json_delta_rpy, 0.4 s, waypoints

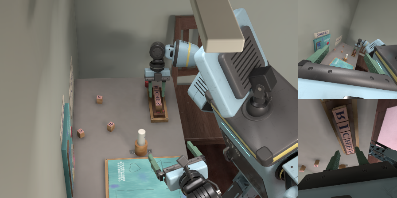R 124 -602 89, 14 35 -93, -93 36 0, 47. L 444 65 528, -8 -98 -18, -99 7 8, 110. Base. Camera 937 822 1550, -35 -65 -67, -90 44 4

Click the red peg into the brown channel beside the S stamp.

{"right": {"position": {"x": -28.3, "y": -158.7, "z": -17.8}, "rotation": {"roll": -18.2, "pitch": 7.1, "yaw": -1.2}, "grip": 0.43}, "left": {"position": {"x": 0.1, "y": -0.4, "z": -0.1}}, "base": {"forward": 0.1, "left": -0.1, "turn_left": 0.0}}
